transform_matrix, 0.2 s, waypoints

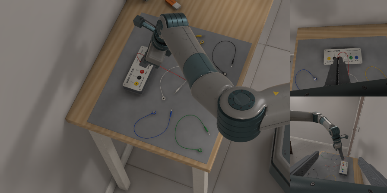R 700 -151 335, 4 97 -23, 100 -4 0, 128. L 772 171 108, 41 -5 -91, -6 -100 3, 3. Camera 459 905 1409, 19 -42 -89, -97 -23 -10
right matrix: 0.008 0.999 0.036 0.700 0.233 -0.037 0.972 -0.151 0.972 0.001 -0.233 0.335; gripper: 0.128
left matrix: 0.911 -0.062 0.408 0.772 -0.046 -0.998 -0.049 0.171 0.410 0.026 -0.912 0.108; gripper: 0.003

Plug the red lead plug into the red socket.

right matrix: 0.007 0.999 0.037 0.700 0.233 -0.037 0.972 -0.151 0.972 0.002 -0.234 0.335
left matrix: 0.810 -0.092 0.580 0.777 -0.068 -0.996 -0.064 0.168 0.583 0.012 -0.812 0.097; gripper: 0.000
